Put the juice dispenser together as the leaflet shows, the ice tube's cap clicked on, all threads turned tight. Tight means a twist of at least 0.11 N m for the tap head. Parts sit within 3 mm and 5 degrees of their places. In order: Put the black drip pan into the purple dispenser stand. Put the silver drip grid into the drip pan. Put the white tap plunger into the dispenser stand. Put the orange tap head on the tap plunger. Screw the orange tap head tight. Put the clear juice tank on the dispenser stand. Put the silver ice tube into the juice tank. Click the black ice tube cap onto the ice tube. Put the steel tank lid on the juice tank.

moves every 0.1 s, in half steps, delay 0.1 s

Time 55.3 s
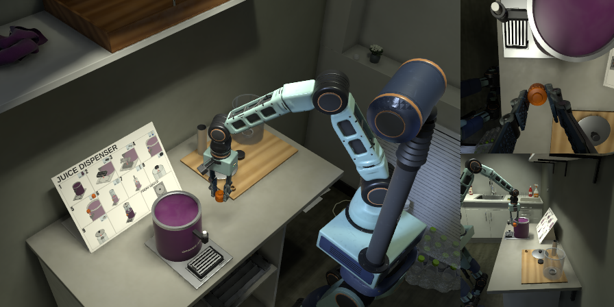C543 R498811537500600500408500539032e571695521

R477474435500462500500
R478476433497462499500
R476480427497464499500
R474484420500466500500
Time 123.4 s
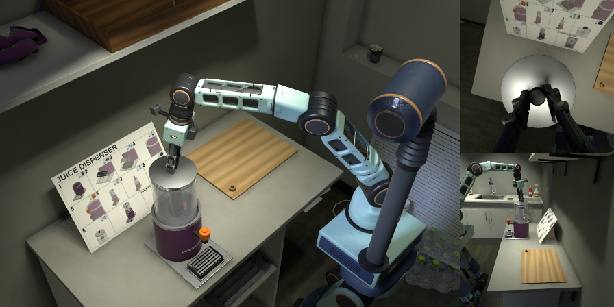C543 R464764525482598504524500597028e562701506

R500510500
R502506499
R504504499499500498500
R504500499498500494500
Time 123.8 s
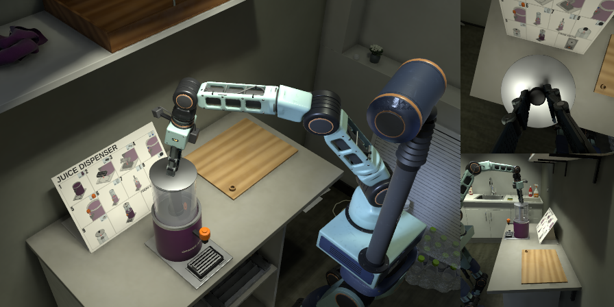C543 R464767525481598505524500597028e564700506

R500502500497500492500
R497504499497500492500
R497506499498500494500
R498504501
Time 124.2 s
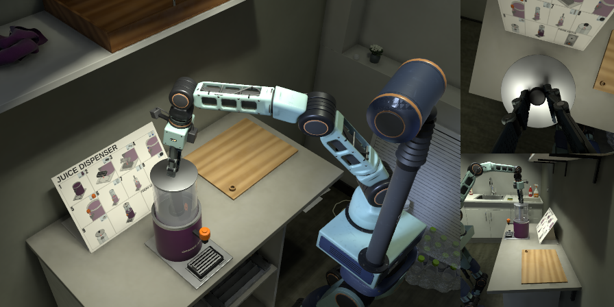C543 R464768525486599503525500597028e560703507

R498504501
R498502501
hold
hold
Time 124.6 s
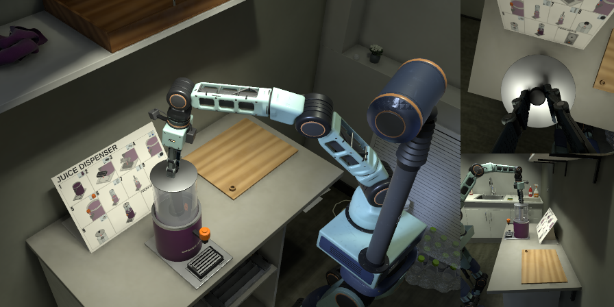C543 R464768526487599504525500597028e559703507

hold
R500502500499500498514
hold
hold
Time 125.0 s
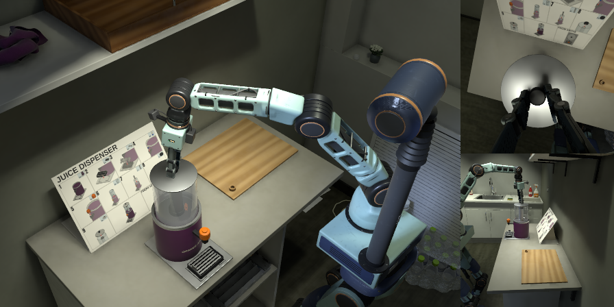C543 R464769526487599503525500597038e559704507

hold
R500490500
R500472500
R505454507
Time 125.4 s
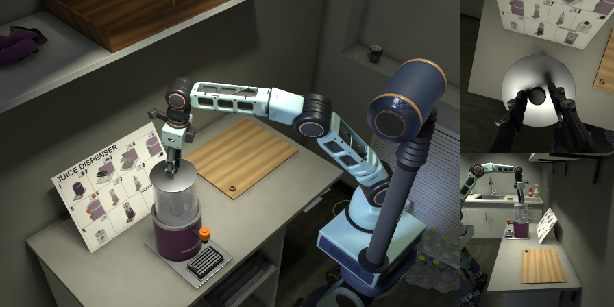C543 R464766526487599503525500597042e559704507

R512446518
R525454536
R536474556
R543490565
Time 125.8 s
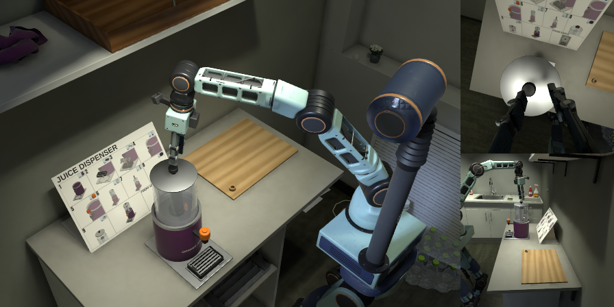C543 R469757533487599503525500597042e562701511

R544494567
R539496556
R528498541
R516500523
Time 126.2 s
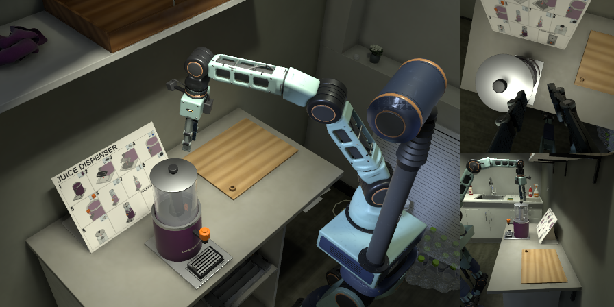C543 R477756545487599503525500597042e568696515

R507500510
hold
hold
hold
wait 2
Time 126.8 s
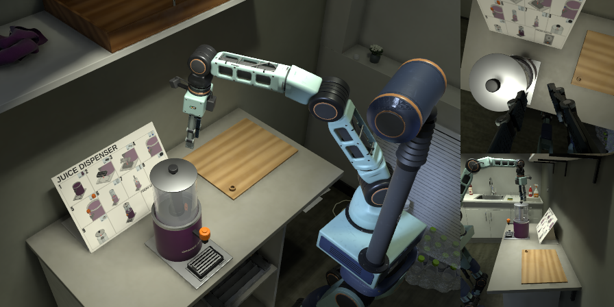C543 R478756546487599503525500597042e569696515

R497500499
hold
hold
hold
hold
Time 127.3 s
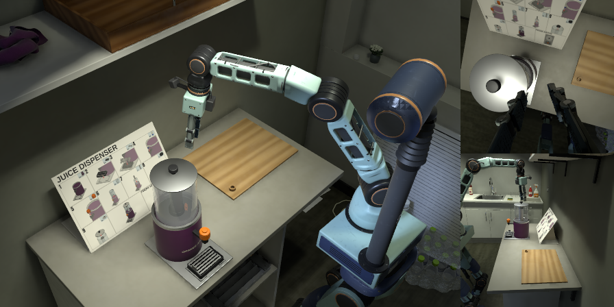C543 R477756546487599503525500597042e569696515

hold
hold
hold
hold
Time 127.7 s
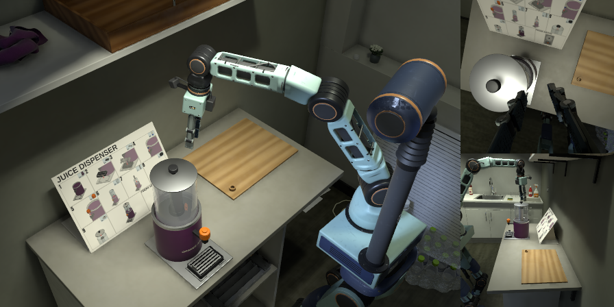C543 R477756546487599503525500597042e569696515

hold
hold
hold
hold
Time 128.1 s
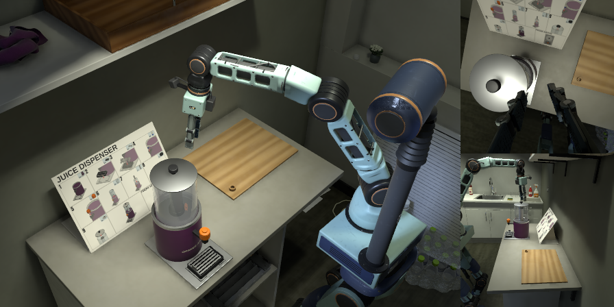C543 R477756546487599503525500597042e569696515

done
